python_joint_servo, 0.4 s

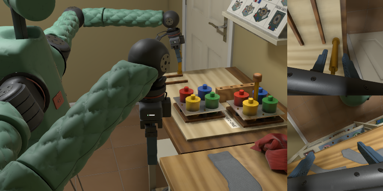R joints 113 86 -85 136 -68 108 -127, 447 -423 1125, 0 0 -100, 0 100 0, 110. L joints 64 93 -64 107 91 -76 5, 623 695 934, 22 -4 -98, 15 99 -1, 38. Torso joints 582. Base. Camera 436 -1180 1603, 0 91 -42, 100 -1 -4
right.servo_j([1.980, 1.506, -1.475, 2.373, -1.179, 1.893, -2.209])
right.gripper.move(0.110)
left.servo_j([1.112, 1.630, -1.115, 1.862, 1.582, -1.334, 0.093])
left.gripper.move(0.038)
torso.move(0.582)
base.move(0.000, 0.000, 0.000)

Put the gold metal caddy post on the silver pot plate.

left.servo_j([1.112, 1.630, -1.114, 1.865, 1.582, -1.335, 0.095])
left.gripper.move(0.009)
